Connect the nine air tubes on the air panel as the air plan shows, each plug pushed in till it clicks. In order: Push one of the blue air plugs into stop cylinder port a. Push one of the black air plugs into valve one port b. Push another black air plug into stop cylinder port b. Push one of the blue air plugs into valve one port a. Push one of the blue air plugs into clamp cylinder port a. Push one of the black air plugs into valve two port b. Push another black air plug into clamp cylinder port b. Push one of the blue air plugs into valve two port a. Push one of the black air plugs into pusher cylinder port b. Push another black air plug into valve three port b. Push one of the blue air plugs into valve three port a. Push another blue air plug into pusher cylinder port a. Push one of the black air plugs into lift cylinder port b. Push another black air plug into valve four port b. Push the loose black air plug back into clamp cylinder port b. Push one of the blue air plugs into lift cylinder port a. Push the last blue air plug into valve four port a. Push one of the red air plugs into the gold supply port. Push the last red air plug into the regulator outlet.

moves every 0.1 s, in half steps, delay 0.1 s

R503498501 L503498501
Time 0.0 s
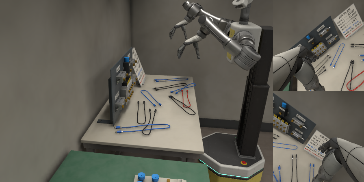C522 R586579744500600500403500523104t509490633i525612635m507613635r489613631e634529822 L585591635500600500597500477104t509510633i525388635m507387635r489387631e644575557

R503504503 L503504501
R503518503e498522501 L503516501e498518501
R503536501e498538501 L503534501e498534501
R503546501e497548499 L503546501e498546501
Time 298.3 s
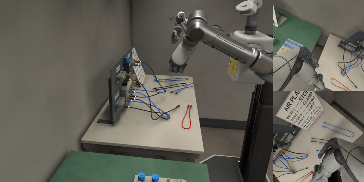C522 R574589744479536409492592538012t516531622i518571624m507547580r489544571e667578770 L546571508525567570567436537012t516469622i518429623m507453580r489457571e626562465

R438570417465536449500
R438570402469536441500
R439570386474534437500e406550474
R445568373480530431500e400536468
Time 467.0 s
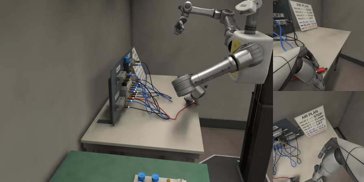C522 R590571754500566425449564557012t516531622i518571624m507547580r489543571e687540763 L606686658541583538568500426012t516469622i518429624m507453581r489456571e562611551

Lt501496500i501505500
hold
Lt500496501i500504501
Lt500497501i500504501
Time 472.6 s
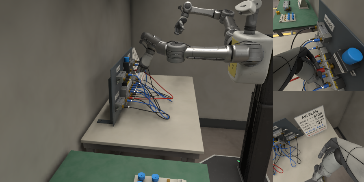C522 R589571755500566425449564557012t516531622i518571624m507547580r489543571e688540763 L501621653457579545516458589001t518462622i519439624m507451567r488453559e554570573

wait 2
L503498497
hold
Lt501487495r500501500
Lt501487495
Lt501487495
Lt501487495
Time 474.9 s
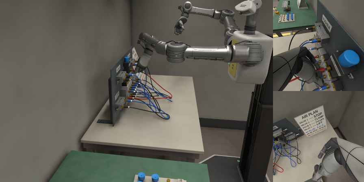C522 R590571755500566425449564557012t516531622i518571624m507547580r489543571e688540763 L497621652457579544516458589001t518462622i519439624m507451567r489453560e554570574

L499498498t502481492i504518490
Lt502479490i504521487
Lt502475488i505524485
Lt503473486i506526482
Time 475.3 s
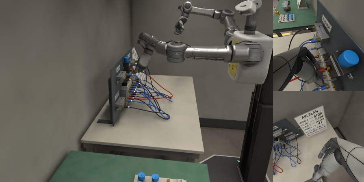C522 R590571755500566425449564557012t516531622i518571624m507547580r489543571e687540763 L497621653457579544516458589000t518461622i519439624m507452568r489453560e554570574

Lt503472486
Lt503472486
Lt503472486
L498498501t503472486
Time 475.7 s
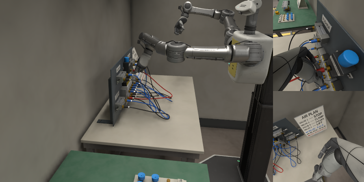C522 R590571755500566425449564557012t516531622i518571624m507547580r489543571e687540763 L497621653457579545516458589000t518461622i519439623m507452568r489453560e554570574

L496498500t503472486
L492496501t503472486
L487496501t503472486
L485498501t503472486i506526483
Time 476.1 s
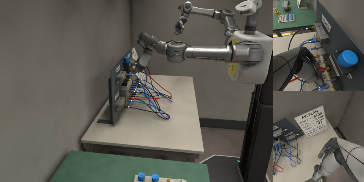C522 R590571754500566425449564557012t516531622i518571624m507547580r489543571e687540763 L496621653457579544516458589000t518461622i519439623m507452568r489453560e554570576

L483498500t503473486
L483498500t503473486
L487498499t503472486
Lt503473487
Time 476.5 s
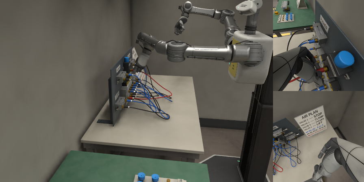C522 R590571754500566425449564557012t516531622i518571624m507547580r489543571e687540763 L495621653458579544516458589000t518461622i519439623m507452568r489453560e554570577

Lt503473487
L489498498t503473486i506526482
Lt503473486
Lt503473486
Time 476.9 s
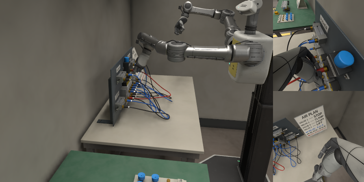C522 R590571754500566425449564557012t516531622i518571624m507547580r489543571e687540763 L495621653458579545516458589000t518461622i519439623m507452568r489453560e554570577

Lt503473487
Lt503473487
L491498499t502482493i504518490
L497498499t500496498i501505498
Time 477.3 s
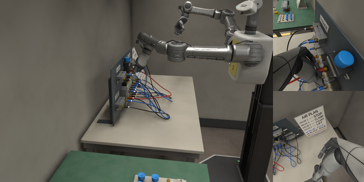C522 R590571754500566425449564557012t516531622i518571624m507547580r489543571e687540763 L495621653457579545516458589000t518461622i519439623m507452568r489453560e554570577

L501498497t500501500i500500501
L501498497i500499500
L503496497t500501500
L507492495i500499499
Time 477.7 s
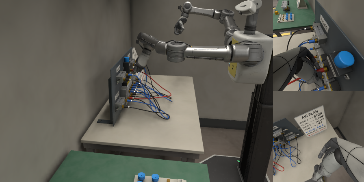C522 R589571755500566425449564557012t516531622i518571624m507547580r489543571e687540763 L494621653457579545516458589003t517463622i519437624m507452568r489453560e554570576

L511488489t500503500i500497499
L516480481500502500500t499506500i499492499m500501505r500502504
L522472474i499493500m500502507r500501505
L529464463502504499500t499503501m500501509r500500507
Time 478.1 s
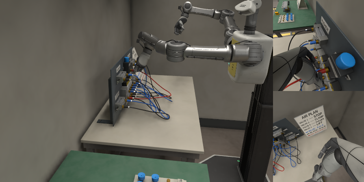C522 R589571755500566425449564557012t516531622i518571624m507547580r489543571e688540763 L497618651457579545517458589009t517467622i518432623m507453570r489455562e553568571

L533456453504506499500i500499501m499500507r501501506
L537450441504510499500m499499505r501501505e495488431
L540446431504514499500r501502504
L540442420503516497500m500500502
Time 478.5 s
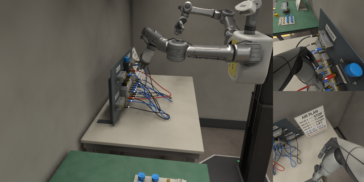C522 R590571755500566425449564557012t516531622i518571624m507547580r489543571e687541763 L504609641460578549522456587012t516469623i518429624m506453579r489456569e553565556

L540440414503516497500
L540442409505518496500
L539444406505518496500
L536446405505518496500
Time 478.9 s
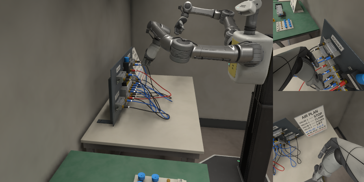C522 R590571755500566425449564557012t516531622i518571624m507547580r489543571e687541763 L512597624467576556531453583012t516469623i518429624m507453580r490457571e556560533

L535448403503518497500t500502500i500499500
L533450402503520497500
L533450402505520496500
L533452402505518496500t499502500i499498500
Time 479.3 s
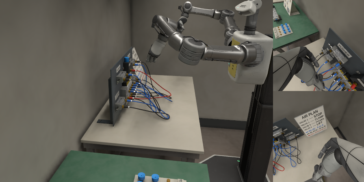C522 R589571755500566425449564557012t516531622i518571624m507547580r489543571e687541763 L520585602477575563542450575014t516471623i518428624m507453580r490457571e566556511

L531454398505518496500
L531454396505518496500t499504500i499496500
L531456396505518496500t500501500i500499500
L529460399505518496500t499504500i499496500
